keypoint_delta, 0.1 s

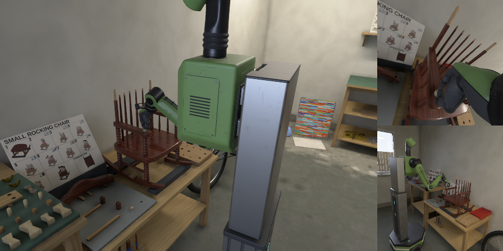R -202 524 1170, 0 100 0, -48 0 88, 0, tips 17 40 107, 19 52 109, 7 44 74, -10 40 66. Base. Camera 838, 1 39 92, 100 -3 0

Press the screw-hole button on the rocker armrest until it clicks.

R500509500500499500500499500t501503497i501496497m500500499r499499499 B500500500
